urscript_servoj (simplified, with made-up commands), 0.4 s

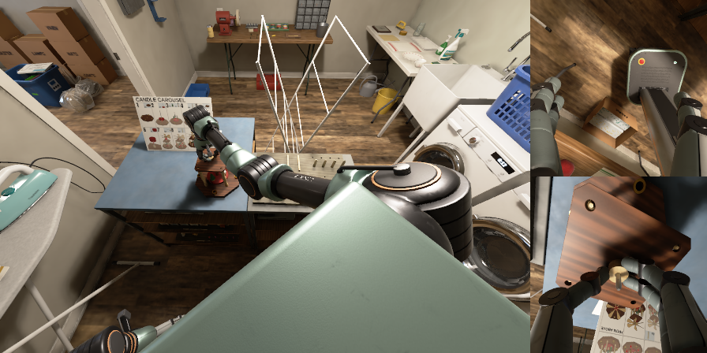R joints 49 -7 48 -7 -88 -74, 684 -174 988, 16 -2 -99, 19 98 1, 13, tips 0 -18 145, 12 11 146, -12 12 146. L joints -36 5 138 2 -102 92, 226 256 924, 0 4 -100, -3 -100 -4, 126, tips 0 75 145, 12 -74 147, -12 -74 147. Torso joints 846. Base. Camera 110 -44 1597, 45 -35 -82, -61 -79 0
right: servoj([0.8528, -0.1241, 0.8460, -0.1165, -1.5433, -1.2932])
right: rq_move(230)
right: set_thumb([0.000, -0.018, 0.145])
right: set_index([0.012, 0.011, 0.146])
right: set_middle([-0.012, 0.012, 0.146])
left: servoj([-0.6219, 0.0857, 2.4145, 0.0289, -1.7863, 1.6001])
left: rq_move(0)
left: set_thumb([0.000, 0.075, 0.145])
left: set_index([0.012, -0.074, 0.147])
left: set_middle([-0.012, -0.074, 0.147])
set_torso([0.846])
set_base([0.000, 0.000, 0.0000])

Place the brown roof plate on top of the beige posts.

right: servoj([0.8521, -0.1236, 0.8306, -0.1164, -1.5268, -1.2916])
right: rq_move(255)
right: set_thumb([0.000, -0.005, 0.140])
right: set_index([0.012, 0.002, 0.143])
right: set_middle([-0.012, 0.000, 0.141])
